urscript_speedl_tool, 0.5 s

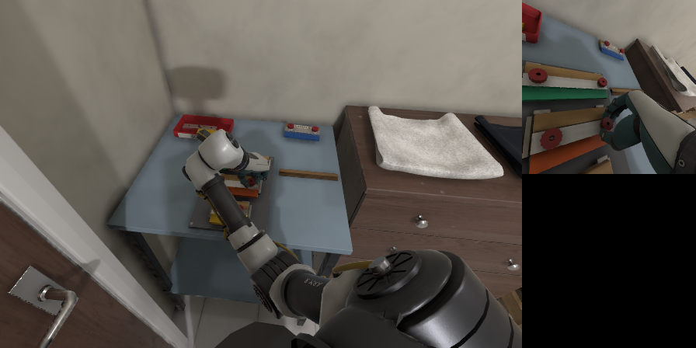R -20 554 510, 0 100 0, 71 1 70, 18, tips 15 31 124, 24 64 125, 6 64 125, -10 43 56, -22 42 51. Base. Head -39 44. Camera 611, 1 72 70, 100 -2 0

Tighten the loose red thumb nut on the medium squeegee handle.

speedl(in_tool([-0.001, 0.000, -0.001, -0.01, 0.00, -0.69]), a=5)
rq_move(170)
set_thumb([-0.004, -0.052, 0.013])
set_index([0.003, 0.031, 0.005])
set_middle([0.001, 0.035, 0.007])
set_ring([0.000, -0.003, 0.004])
set_little([0.000, 0.000, 0.000])
set_base([0.000, 0.000, 0.000])
set_head([0.00, 0.00])
